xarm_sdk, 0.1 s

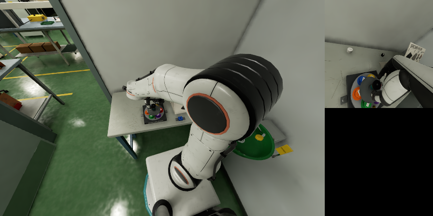R 507 56 109, 0 0 -100, 63 -77 0, 26, tips 21 33 177, 21 100 178, 9 61 105, -14 57 94, -31 55 84. Base. Head -16 52. Camera 12 136 717, 58 -17 -79, -28 -96 0
arm.set_servo_cartesian([506.7, 56.4, 109.1, -179.8, 0.1, 39.3])
arm.set_gripper_position(164)
arm.move_thumb(20.9, 33.1, 177.0)
arm.move_index(21.5, 100.2, 178.3)
arm.move_middle(8.8, 61.4, 104.9)
arm.move_ring(-13.9, 57.0, 94.0)
arm.move_little(-30.5, 55.3, 84.4)
base.move(0.0, 0.0, 0.0)
head.move(-16.4, 52.5)

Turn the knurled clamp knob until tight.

arm.set_servo_cartesian([506.7, 56.3, 109.1, -179.8, 0.1, 39.3])
arm.set_gripper_position(114)
arm.move_thumb(20.9, 38.5, 177.0)
arm.move_index(21.4, 94.9, 178.3)
arm.move_middle(8.7, 61.7, 105.3)
arm.move_ring(-13.9, 57.0, 94.1)
arm.move_little(-30.3, 55.4, 84.4)
base.move(-0.1, -0.2, 0.0)
